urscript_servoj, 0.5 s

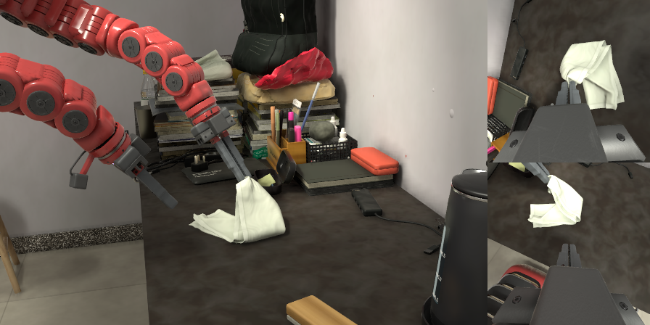R joints 14 -7 25 28 61 -16 -24, 453 -244 111, 58 21 -79, 34 -94 0, 2. L joints -80 6 28 8 54 -14 -38, 615 -101 97, 44 -27 -86, -87 -37 -33, 3. Torso joints 868. Camera 415 -1273 474, 16 95 -28, 98 -18 -5
servoj([0.2485, -0.1182, 0.4388, 0.4855, 1.0645, -0.2812, -0.4195]) # right
rq_move(248) # right
servoj([-1.3971, 0.1085, 0.4940, 0.1413, 0.9456, -0.2518, -0.6583]) # left
rq_move(245) # left
set_torso([0.868])

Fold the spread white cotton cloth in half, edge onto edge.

servoj([-0.0052, -0.1426, 0.2655, 0.4641, 0.7877, -0.2388, -0.4492]) # right
rq_move(255) # right
servoj([-1.1645, 0.1194, 0.4076, 0.1425, 1.0547, -0.2436, -0.9125]) # left
rq_move(249) # left
